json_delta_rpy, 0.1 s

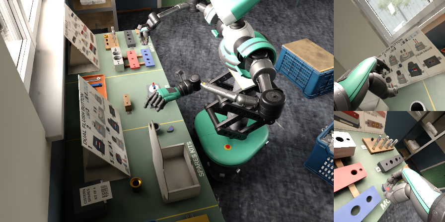R 513 -443 62, -4 2 -100, 45 -89 -3, 13, tips 15 32 124, 23 61 125, 6 59 125, -10 41 57, -22 41 52. L 615 300 177, 61 9 -78, -77 -16 -62, 38, tips 15 -11 124, 15 -83 125, 6 -43 74, -10 -41 66, -21 -39 60. Base. Camera 776 1194 1047, -18 -69 -70, -97 24 0

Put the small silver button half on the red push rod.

{"right": {"position": {"x": 8.4, "y": 22.4, "z": 14.0}, "rotation": {"roll": 1.8, "pitch": 2.0, "yaw": 6.3}, "grip": 0.00}}
